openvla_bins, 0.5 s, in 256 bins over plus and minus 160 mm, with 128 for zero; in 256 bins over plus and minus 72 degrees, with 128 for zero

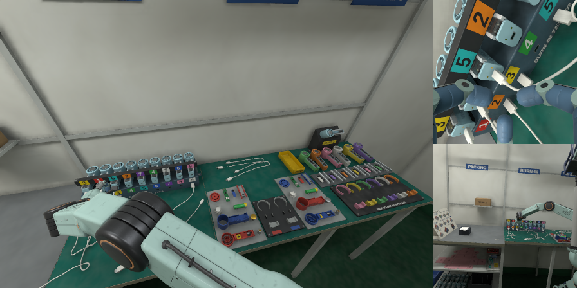R -466 221 732, -12 3 99, 8 100 -2, 28, tips 0 -22 133, 19 11 133, -19 11 133. Base. Camera 731, 0 -81 -59

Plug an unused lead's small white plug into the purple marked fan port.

114 107 113 135 97 91 51 128 128 128 128 128 128 128 128 128 128 128 128
